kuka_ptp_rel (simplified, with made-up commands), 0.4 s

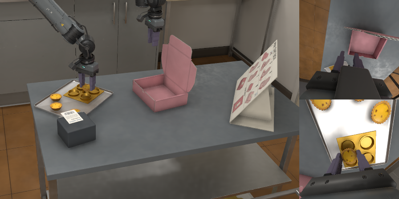R joints -44 27 -20 98 -6 -47 -54, 54 -265 65, 0 0 -100, -100 -2 0, 45. L joints 4 12 -71 105 61 -100 68, 242 5 240, 0 0 -100, 84 -54 0, 30. Torso joints 738. Base. Camera 1051 -1632 1006, -38 77 -51, 88 47 6

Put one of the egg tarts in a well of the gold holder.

R: PTP_REL {A1 3.95, A2 -3.45, A3 -7.35, A4 -2.92, A5 8.05, A6 -1.84, A7 -3.42}
R: GRIP(43.5)
L: PTP_REL {A1 0.01, A2 -0.15, A3 -0.03, A4 -0.10, A5 -0.01, A6 0.02, A7 0.03}
